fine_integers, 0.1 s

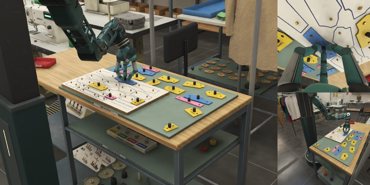R 498 228 51, -2 13 -99, -42 90 13, 17, tips 0 -18 152, 14 8 152, -14 8 153. Base. Camera -480 -1097 725, 56 71 -42, 77 -64 -5
49807,22846,5097,-6735,30512,2092,1729,0,-1782,15226,1436,829,15210,-1423,821,15273,0,0,0

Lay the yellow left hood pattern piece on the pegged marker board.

49907,22751,6154,-6601,30538,2090,2414,0,-2039,15214,1692,961,15194,-1810,1014,15278,-4,0,4
